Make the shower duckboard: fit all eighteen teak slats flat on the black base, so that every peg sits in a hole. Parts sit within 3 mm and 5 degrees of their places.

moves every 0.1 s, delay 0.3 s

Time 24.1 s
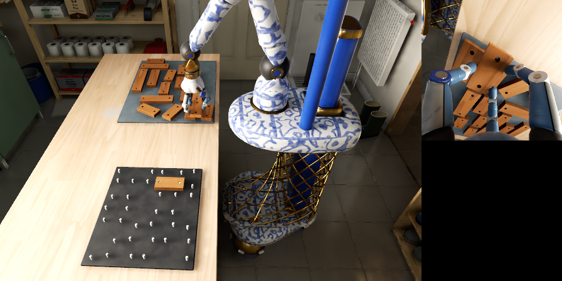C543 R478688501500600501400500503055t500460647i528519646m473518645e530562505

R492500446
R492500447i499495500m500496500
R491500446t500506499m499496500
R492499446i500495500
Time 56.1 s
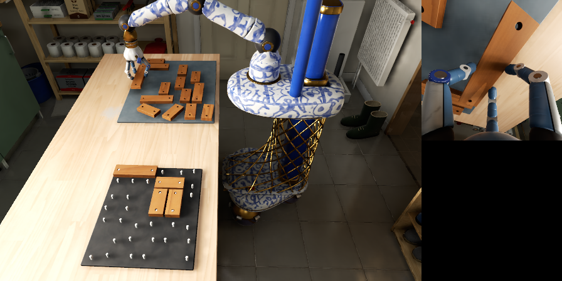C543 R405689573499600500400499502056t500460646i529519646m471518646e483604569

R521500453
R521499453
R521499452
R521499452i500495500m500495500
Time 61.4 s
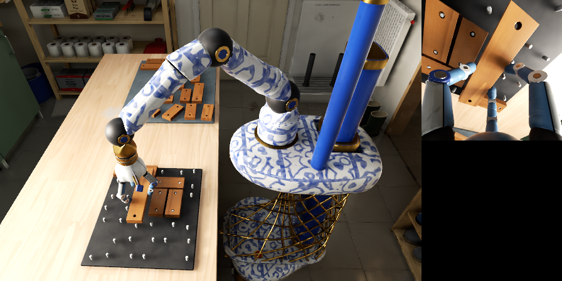C543 R437689394500600500400500503057t500460646i529518646m471518646e499586429

R501508495
R500506498
R500505500
R500504500
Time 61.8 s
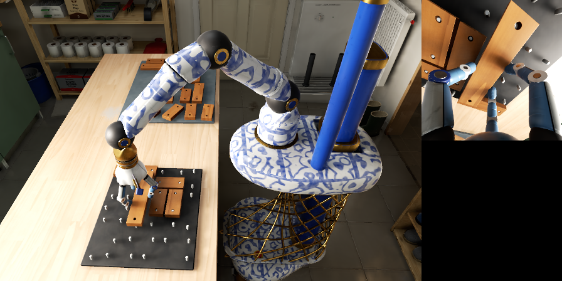C543 R438692393500600500400500504057t500460646i529518646m471518646e498587428

R500503500
R500502500
hold
hold
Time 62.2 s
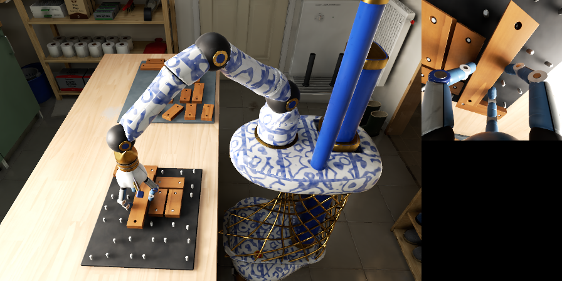C543 R438694392500600500400500504057t500460646i529518646m471518646e497588428

hold
hold
hold
R501500500
R501500499
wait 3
R501500500t500503500i500497500m500497500
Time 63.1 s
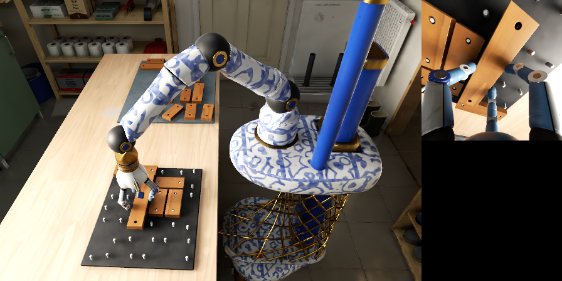C543 R438695392500600500400500504057t500460646i529518646m471518646e497588428

Rt500499500i500499500m501500500
Ri501500500m499500500
R500501500t500498500i502501500m498501500
Rt500498500i503501500m497501500
R500499500t500497500i503502500m497502500
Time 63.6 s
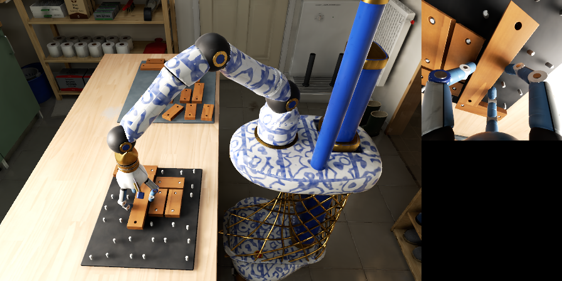C543 R438695392500600500400500504057t500460647i529518646m470518646e497588428

R500492500t500490500i510505500m490505500
R501484503t500492500i510505500
R502484515t500496500
R503487528t500501500m496502500
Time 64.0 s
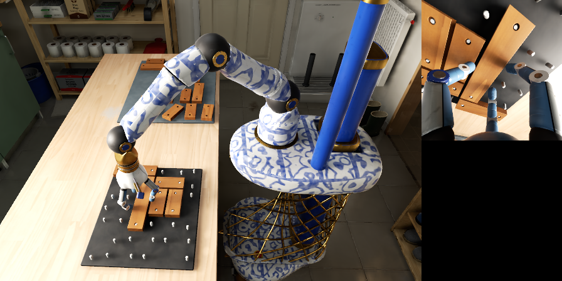C543 R438695392500600500400500504061t500458647i531519646m469519646e497588428

R504492542
R505497552
R505500554t500501500
R506500556
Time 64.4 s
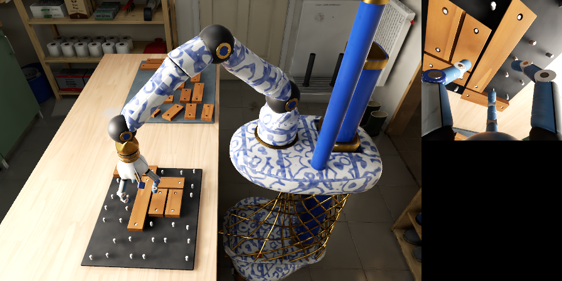C543 R439688398500600499400500504080t500450647i541524647m460524646e500583432

R506500555
R506500556
R506500555
R506500555
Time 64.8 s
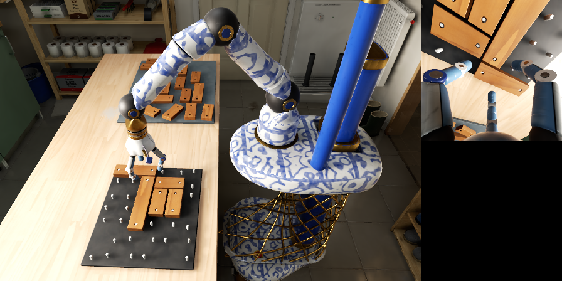C543 R441688422500600499400500504080t500452647i541524646m459524646e504577443

R505499555
R505499556
R506500555
R506500554501499500500
